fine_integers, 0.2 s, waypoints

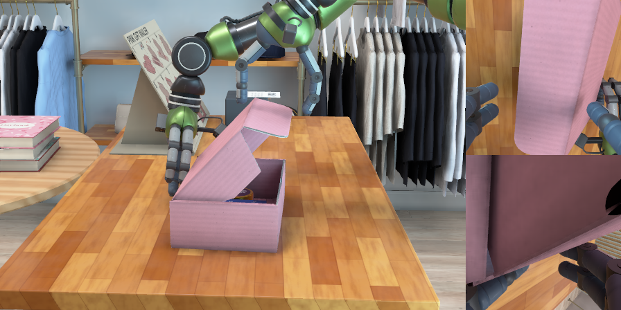R 524 -32 50, 2 74 -67, -21 66 72, 28, tips 0 -23 145, 12 23 147, -12 22 147. L 354 8 205, 12 -1 -99, 99 -3 12, 89, tips 0 53 146, 12 -53 147, -12 -53 147. Base. Camera 370 1125 422, 4 -96 -27, -100 -5 0
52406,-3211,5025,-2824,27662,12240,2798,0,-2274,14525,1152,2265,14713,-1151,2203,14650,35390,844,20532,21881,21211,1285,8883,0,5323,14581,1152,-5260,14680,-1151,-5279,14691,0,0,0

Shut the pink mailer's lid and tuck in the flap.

52326,-3166,5012,-2823,27665,12250,2812,0,-2262,14520,1152,2252,14719,-1152,2167,14642,38058,482,18624,23587,22685,-2454,7091,0,4223,14581,1152,-4160,14680,-1151,-4179,14691,-1,3,1
